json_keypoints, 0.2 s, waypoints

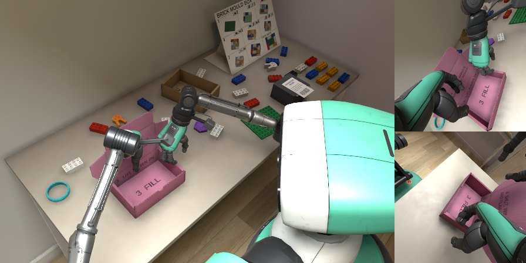R 521 -100 87, 1 -26 -96, 0 96 -26, 36, tips 15 21 125, 24 72 126, 6 73 126, -10 40 66, -22 39 59. L 518 65 197, -2 1 -100, -80 60 3, 35, tips 15 -22 124, 24 -72 125, 7 -72 125, -10 -40 66, -22 -39 59. Base. Camera 8 378 945, 46 -51 -73, -70 -71 5
{"right": {"points": [520.1, -67.8, 202.5, 521.0, -126.6, 94.2, 520.9, -72.5, 79.3], "thumb": [15.0, 21.3, 124.7], "index": [23.6, 72.0, 125.5], "middle": [6.0, 72.7, 125.8], "ring": [-9.9, 40.5, 65.6], "little": [-21.7, 39.3, 59.4]}, "left": {"points": [520.9, 63.3, 317.0, 496.2, 81.6, 197.7, 540.4, 48.2, 196.3], "thumb": [15.1, -21.8, 124.2], "index": [23.7, -72.1, 125.4], "middle": [6.6, -72.5, 125.3], "ring": [-9.8, -40.0, 66.3], "little": [-21.5, -38.6, 59.3]}, "base": [0.0, 0.0, 0.000]}

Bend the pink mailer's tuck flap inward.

{"right": {"points": [520.3, -67.3, 194.3, 520.8, -130.2, 87.5, 520.6, -70.8, 70.4], "thumb": [15.1, 21.4, 124.8], "index": [24.8, 83.9, 126.6], "ring": [-9.9, 39.8, 66.2], "little": [-21.5, 39.4, 59.4]}, "left": {"points": [525.6, 53.6, 334.7, 499.5, 66.8, 215.0, 548.3, 40.8, 214.3], "thumb": [15.2, -21.2, 124.2], "index": [23.7, -72.6, 125.1], "middle": [6.6, -72.3, 125.2], "ring": [-9.8, -39.8, 66.3], "little": [-20.6, -38.8, 59.3]}, "base": [0.1, 0.0, 0.000]}
